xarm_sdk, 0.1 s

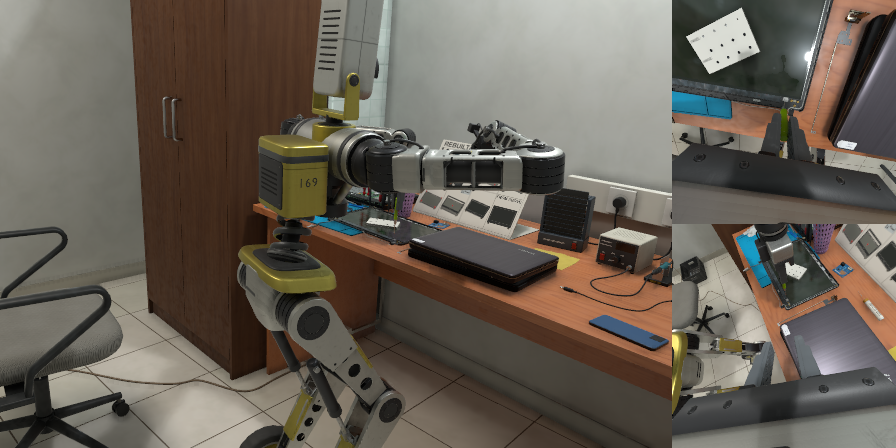R 379 -55 997, 0 71 -71, 100 0 0, 30. L 396 208 869, -1 3 -100, 18 -98 -3, 10. Base. Camera -632 -1185 1320, 48 83 -29, 87 -49 4
right.set_servo_cartesian([378.9, -54.6, 997.4, -179.8, -45.0, 90.0])
right.set_gripper_position(231)
left.set_servo_cartesian([395.6, 208.2, 868.5, -178.5, 0.0, 10.5])
left.set_gripper_position(79)
base.move(0.0, 0.0, 0.0)

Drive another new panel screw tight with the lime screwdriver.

right.set_servo_cartesian([378.8, -54.5, 997.1, -179.8, -45.0, 90.0])
left.set_servo_cartesian([394.7, 208.3, 870.5, -178.4, -0.7, 41.0])
left.set_gripper_position(2)
